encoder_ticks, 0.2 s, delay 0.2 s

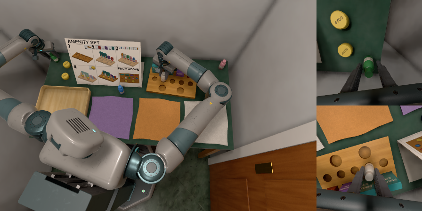R joints 87 27 -90 96 -92 89 -98, 618 -98 79, 0 0 -100, 22 97 0, 31. L joints 80 86 -88 102 -101 73 -132, 512 634 51, 18 10 -98, -50 87 0, 46. Torso joints 631. Base. Camera 57 -270 1161, 32 12 -94, 35 -94 0
3043,2354,1021,3145,997,3055,938,31,2957,3027,1041,3204,893,2880,543,46,631,0,0,2048

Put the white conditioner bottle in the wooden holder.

3042,2356,1020,3144,997,3054,936,28,2957,3025,1042,3206,892,2881,547,46,631,0,0,2048
